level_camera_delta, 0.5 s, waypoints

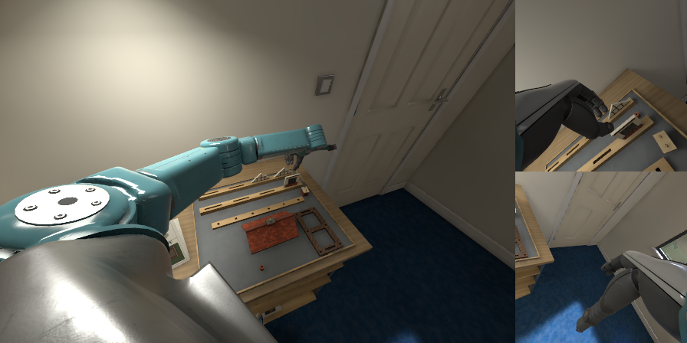R 407 310 59, 0 100 0, 68 0 73, 96, tips 15 -12 123, 21 106 124, 4 106 125. L 147 469 575, -1 100 3, 32 3 -95, 23, tips 15 -28 125, 21 -65 126, 4 -65 125. Base. Head 43 41. Camera 618, 0 66 75, 100 0 0

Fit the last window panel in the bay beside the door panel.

R499500500 L509572499501498500500t500501500i500500500m500500500 B500500500 E499500
